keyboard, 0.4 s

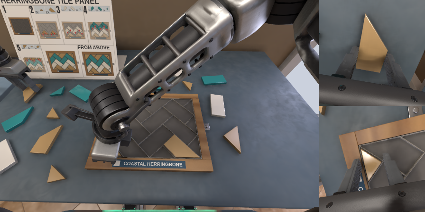R -140 369 131, -32 95 1, 2 0 100, 39. L -525 383 382, 0 100 0, -99 0 13, 47. Base. Head 0 53. Camera 404, 0 80 61, 100 0 0

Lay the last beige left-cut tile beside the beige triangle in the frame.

R> d25 r22 w29 e6 l2 z10 L> d35 r33 s19 q4 x10
